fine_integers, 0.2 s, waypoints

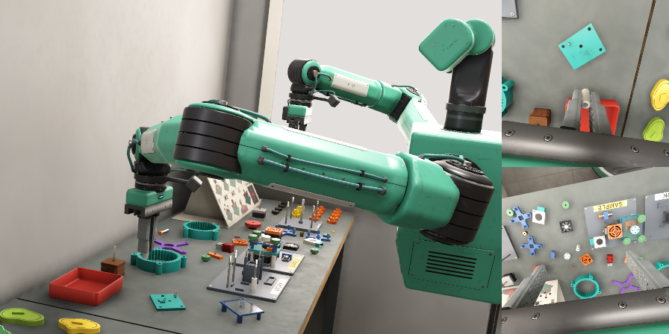R 442 -373 291, 0 0 -100, 0 100 0, 110. L 639 134 115, 0 0 -100, 12 99 0, 11. Base. Camera 156 1282 493, 23 -96 -15, -96 -25 10
44163,-37300,29133,-1,-31392,-25,11000,63907,13420,11495,-1847,-31351,-26,1119,0,0,0

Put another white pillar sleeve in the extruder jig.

44173,-37318,29138,1,-31403,-46,11000,60901,9351,13810,-1983,-31332,-38,913,-6,-10,6
